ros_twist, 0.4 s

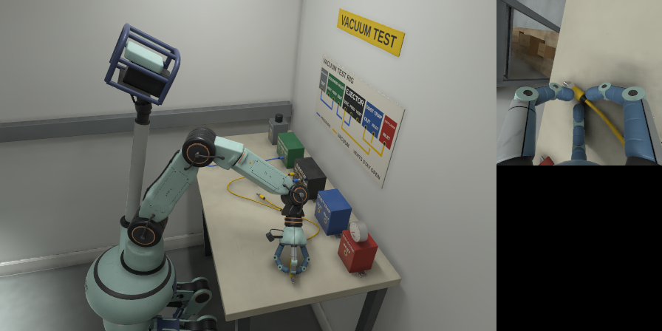R 417 -291 11, -19 -62 -76, 23 72 -65, 22, tips 0 -17 132, 16 10 133, -19 10 134. Base. Camera 79 -973 911, 22 81 -55, 97 -25 2

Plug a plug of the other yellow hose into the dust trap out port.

twist: {linear: {x: -0.001, y: 0.000, z: -0.001}, angular: {x: 0.01, y: 0.01, z: -0.01}}
gripper: {position: 0.007}
thumb: {thumb_x: 0.000, thumb_y: -0.004, thumb_z: 0.000}
index: {index_x: -0.012, index_y: -0.011, index_z: -0.002}
middle: {middle_x: 0.011, middle_y: -0.013, middle_z: -0.005}
cmd_vel: {linear: {x: 0.000, y: 0.000}, angular: {z: 0.000}}
